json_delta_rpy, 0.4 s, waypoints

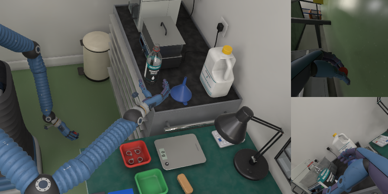R 876 -224 974, 23 97 0, 97 -23 0, 100, tips 15 -16 141, 23 99 143, 6 99 142, -10 100 137. L 524 178 77, 66 18 -73, -27 96 0, 36, tips 15 -17 145, 23 -69 142, 6 -69 142, -10 -63 138. Camera 411 -1233 2100, 27 61 -74, 95 -28 12

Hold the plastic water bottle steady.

{"right": {"position": {"x": 0.3, "y": -0.2, "z": -0.1}, "rotation": {"roll": 0.2, "pitch": 0.3, "yaw": 0.0}, "thumb": {"thumb_x": 0.1, "thumb_y": 0.4, "thumb_z": 0.7}, "index": {"index_x": 0.0, "index_y": 0.1, "index_z": 0.0}, "middle": {"middle_x": 0.0, "middle_y": 0.1, "middle_z": 0.0}, "ring": {"ring_x": 0.0, "ring_y": 0.3, "ring_z": 0.0}}, "left": {"position": {"x": 0.8, "y": -0.8, "z": 13.0}, "rotation": {"roll": -0.2, "pitch": -0.1, "yaw": -0.1}, "grip": 0.19, "thumb": {"thumb_x": 0.3, "thumb_y": -3.8, "thumb_z": 0.3}, "index": {"index_x": 0.3, "index_y": 3.8, "index_z": 0.2}, "middle": {"middle_x": 0.0, "middle_y": 2.5, "middle_z": -0.8}, "ring": {"ring_x": 0.0, "ring_y": 0.1, "ring_z": 0.0}}}
